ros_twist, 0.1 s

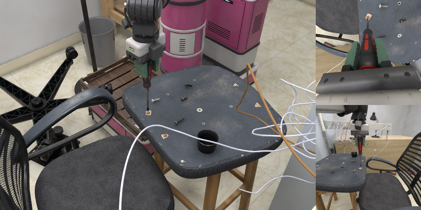R 548 455 837, 0 0 -100, -100 -3 0, 30. Camera 1015 1031 1399, -48 -55 -69, -75 67 -1

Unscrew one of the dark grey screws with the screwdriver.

twist: {linear: {x: 0.001, y: 0.011, z: 0.000}, angular: {x: 0.01, y: 0.01, z: -2.13}}
gripper: {position: 0.000}
